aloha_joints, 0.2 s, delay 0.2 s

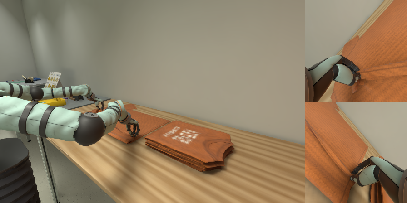R joints 59 54 -56 89 62 -70 72, 613 -233 29, 0 0 -100, 100 1 0, 0, tips 14 37 103, 18 47 105, 1 43 103. L joints 67 37 -41 50 65 -65 41, 716 268 43, -1 0 -100, -100 -1 1, 0, tips 14 -38 102, 18 -49 105, 4 -46 103. Torso joints 222. Base. Camera 102 -857 437, 71 65 -27, 67 -74 -4
[1.164, 0.647, -0.719, 0.873, 1.128, -1.127, 0.708, 0.00, 0.014, -0.038, 0.102, 0.018, -0.049, 0.105, 0.004, -0.046, 0.103, 1.030, 0.937, -0.975, 1.557, 1.076, -1.213, 1.253, 0.00, 0.014, 0.037, 0.103, 0.018, 0.047, 0.105, 0.001, 0.043, 0.103, 0.222, 0.000, 0.000, 0.000]

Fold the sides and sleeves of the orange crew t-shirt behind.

[1.159, 0.618, -0.727, 0.811, 1.102, -1.062, 0.670, 0.00, 0.018, -0.070, 0.080, 0.016, -0.023, 0.090, 0.004, -0.036, 0.098, 1.039, 0.940, -1.006, 1.549, 1.064, -1.185, 1.262, 0.00, 0.019, 0.073, 0.078, 0.016, 0.020, 0.089, 0.004, 0.035, 0.098, 0.222, 0.000, 0.000, 0.000]
